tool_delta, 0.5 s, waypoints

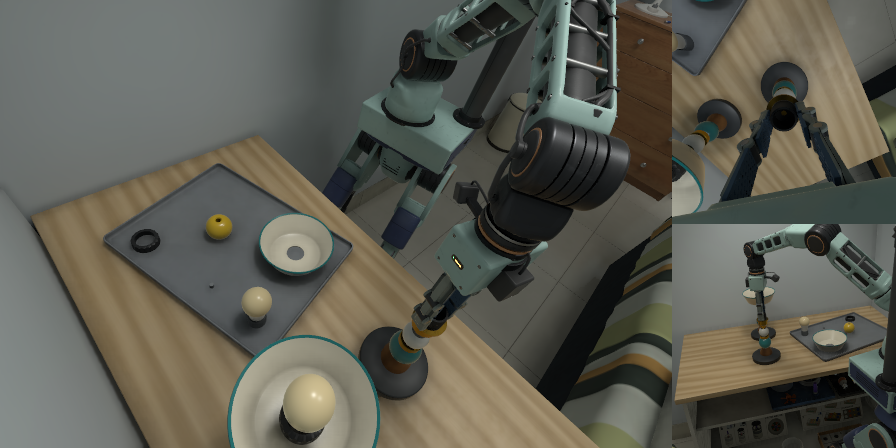R 225 439 231, -1 100 -1, 91 1 42, 37. Camera 667, 13 75 65, 99 -17 0

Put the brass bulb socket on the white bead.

R501500500500500545511
